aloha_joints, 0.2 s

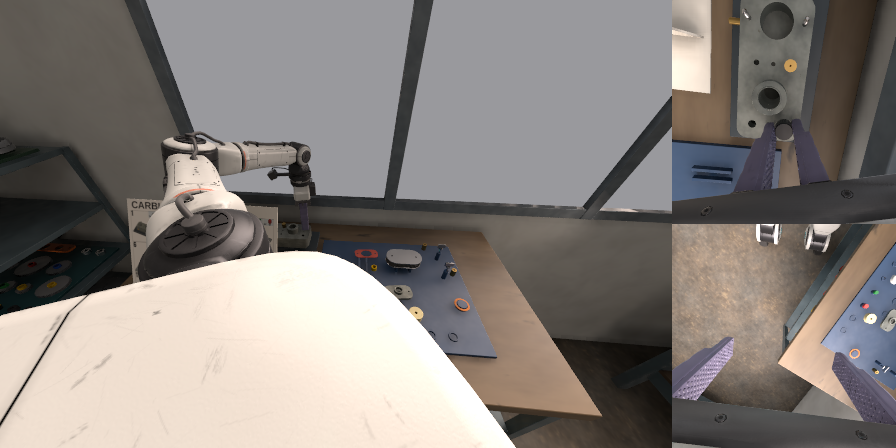R joints 132 5 -105 69 132 -97 61, 441 5 423, 0 0 -100, 0 100 0, 128. L joints 94 105 -109 71 94 -75 -45, 216 725 85, 0 0 -100, 18 98 0, 22. Torso joints 386. Base. Head 70 38. Camera 100 81 587, 27 74 -61, 94 -34 0
[1.637, 1.836, -1.903, 1.247, 1.638, -1.311, -0.780, 0.17, 2.302, 0.084, -1.825, 1.203, 2.309, -1.686, 1.067, 1.00, 0.386, 0.000, 0.000, 0.000, 1.220, 0.662]

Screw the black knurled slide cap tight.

[1.657, 1.842, -1.907, 1.250, 1.628, -1.322, -1.231, 0.00, 2.304, 0.082, -1.823, 1.196, 2.311, -1.692, 1.065, 1.00, 0.384, 0.000, 0.000, 0.000, 1.219, 0.662]
